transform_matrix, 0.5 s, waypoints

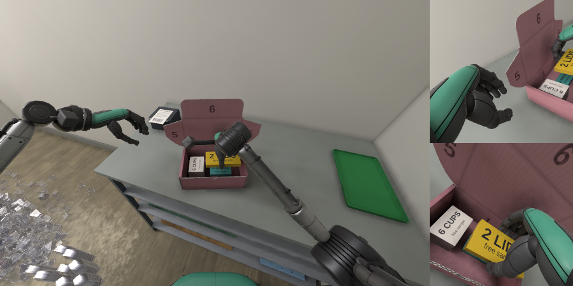R 478 -17 109, 5 0 -100, 100 5 5, 55, tips 15 7 124, 21 76 125, 4 77 125, -13 77 122, -28 91 109. L 493 247 191, 4 -42 -91, -84 47 -26, 28, tips 15 -25 125, 21 -68 125, 4 -69 126, -12 -69 122, -27 -71 109. Base. Head 0 40. Camera 117 1 533, 71 0 -70, 1 -100 0
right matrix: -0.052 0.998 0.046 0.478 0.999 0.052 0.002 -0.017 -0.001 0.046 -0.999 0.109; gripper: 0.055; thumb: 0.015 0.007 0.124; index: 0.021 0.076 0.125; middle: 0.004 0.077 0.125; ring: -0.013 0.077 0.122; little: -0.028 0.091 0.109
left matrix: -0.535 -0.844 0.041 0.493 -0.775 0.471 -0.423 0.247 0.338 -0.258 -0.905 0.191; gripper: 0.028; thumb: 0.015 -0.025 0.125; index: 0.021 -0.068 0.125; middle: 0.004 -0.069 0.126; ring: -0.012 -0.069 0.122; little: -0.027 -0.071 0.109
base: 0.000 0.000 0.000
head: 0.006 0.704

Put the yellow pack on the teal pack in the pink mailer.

right matrix: -0.052 0.998 0.044 0.485 0.999 0.052 0.001 -0.022 -0.001 0.044 -0.999 0.040; gripper: 0.040; thumb: 0.014 0.020 0.124; index: 0.021 0.070 0.124; middle: 0.004 0.073 0.125; ring: -0.012 0.076 0.121
left matrix: -0.535 -0.844 0.040 0.493 -0.775 0.471 -0.422 0.247 0.337 -0.257 -0.906 0.191; middle: 0.004 -0.069 0.125; little: -0.027 -0.070 0.109
head: 0.009 0.704
